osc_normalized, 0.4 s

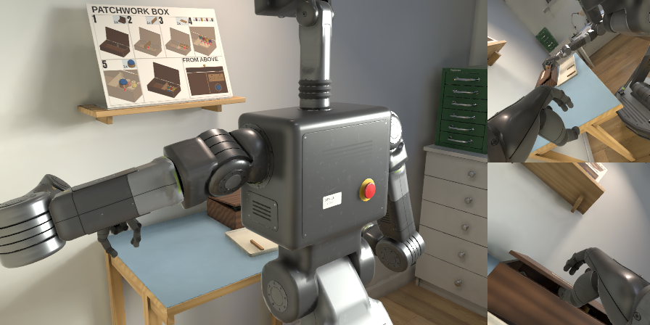R 497 -259 107, 85 5 -53, 53 3 85, 34, tips 15 22 124, 24 71 125, 6 71 125, -10 40 66, -22 39 60. L 341 301 132, 1 -24 -97, -3 97 -24, 40, tips 15 -19 124, 24 -74 125, 6 -75 125, -10 -40 66, -21 -39 59. Base. Camera -631 630 604, 79 -56 -26, -59 -81 -2

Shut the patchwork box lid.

[-0.035, -0.001, -0.006, 0.000, 0.000, 0.000, 0.34, 0.000, 0.000, 0.000, 0.000, 0.000, 0.000, 0.000, 0.000, 0.000, 0.000, 0.000, 0.000, 0.000, 0.000, 0.000, -0.002, 0.000, 0.001, 0.000, 0.000, 0.000, 0.17, 0.000, 0.000, 0.000, 0.000, 0.000, 0.000, 0.000, 0.000, 0.000, 0.000, 0.000, 0.000, 0.000, 0.000, 0.000, 0.000, 0.000, 0.000]
